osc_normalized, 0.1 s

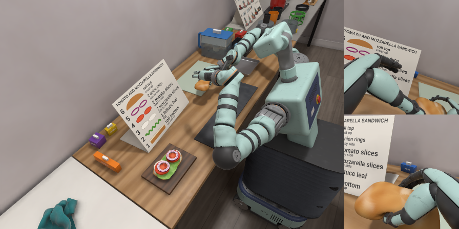R 552 32 121, 3 71 -70, 100 3 7, 54, tips 13 4 104, 18 69 105, 3 72 105. L 449 205 310, 40 -77 -49, -87 -49 6, 81, tips 13 10 103, 18 -89 104, 3 -89 105. Base. Camera 27 962 887, 47 -55 -69, -81 -58 -9

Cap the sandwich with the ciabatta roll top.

[0.001, 0.003, -0.001, 0.000, 0.000, 0.000, -0.25, 0.000, 0.000, 0.000, 0.000, 0.000, 0.000, 0.000, 0.000, 0.000, 0.001, 0.004, -0.001, 0.000, 0.000, 0.000, -1.00, 0.000, 0.000, 0.000, 0.000, 0.000, 0.000, 0.000, 0.000, 0.000, -0.063, 0.146, 0.002]
